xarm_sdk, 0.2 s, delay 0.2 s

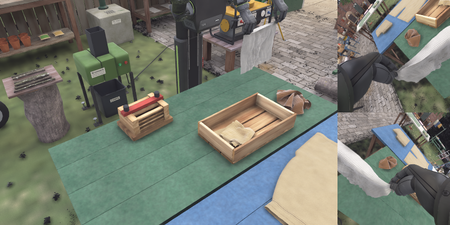R 518 -106 300, -15 0 -99, 99 3 -15, 0, tips 13 43 101, 18 47 106, 3 42 104, -11 39 102, -23 40 92. L 518 133 301, -14 1 -99, -99 6 14, 0, tips 13 -41 101, 19 -49 105, 3 -44 104, -11 -41 102, -23 -43 92. Base. Camera 1434 -1239 858, -67 44 -60, 59 81 -6
right.set_servo_cartesian([518.1, -106.0, 299.8, -171.5, -0.1, 91.6])
right.set_gripper_position(0)
right.move_thumb(13.1, 42.8, 100.9)
right.move_index(18.4, 46.8, 105.8)
right.move_middle(2.9, 41.8, 103.7)
right.move_ring(-10.5, 39.0, 102.5)
right.move_little(-22.9, 40.4, 91.9)
left.set_servo_cartesian([518.2, 132.8, 301.4, 171.9, 0.0, -93.3])
left.set_gripper_position(0)
left.move_thumb(12.8, -41.2, 100.8)
left.move_index(18.8, -48.6, 105.4)
left.move_middle(3.1, -44.2, 104.3)
left.move_ring(-10.8, -40.5, 101.7)
left.move_little(-23.1, -42.7, 92.2)
base.move(0.0, 0.0, 0.0)

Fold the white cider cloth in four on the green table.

right.set_servo_cartesian([518.1, -105.6, 299.9, -171.5, 0.0, 91.6])
right.move_thumb(22.3, 81.1, 63.8)
right.move_index(15.4, 14.5, 85.4)
right.move_middle(4.4, 29.4, 96.0)
right.move_ring(-10.5, 38.9, 102.5)
right.move_little(-22.8, 40.4, 91.9)
left.set_servo_cartesian([518.2, 133.3, 301.4, 171.9, -0.1, -93.2])
left.move_thumb(22.4, -79.6, 63.9)
left.move_index(16.2, -18.1, 86.8)
left.move_middle(4.6, -30.6, 96.0)
left.move_ring(-10.9, -40.5, 101.7)
base.move(0.0, -0.1, 0.0)
